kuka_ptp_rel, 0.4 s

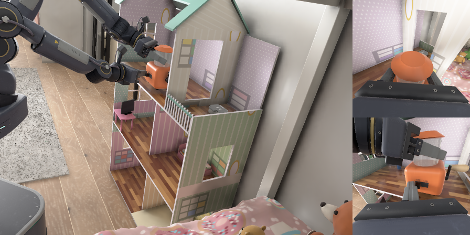R joints -65 87 -23 52 -27 -26 36, 463 493 789, 38 91 -17, 92 -39 0, 0. L joints 38 19 -10 98 96 39 -131, 540 527 856, 94 0 -34, 0 -100 0, 72. Torso joints 311. Camera 849 -546 1161, -19 88 -44, 95 28 15

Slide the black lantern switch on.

R: PTP_REL {A1 1.70, A2 -0.56, A3 0.19, A4 0.88, A5 -2.28, A6 -1.37, A7 0.89}
L: PTP_REL {A1 0.09, A2 0.17, A3 0.01, A4 0.05, A5 0.26, A6 0.09, A7 -0.34}
L: GRIP(61.7)
SET_torso({t1 1.5})
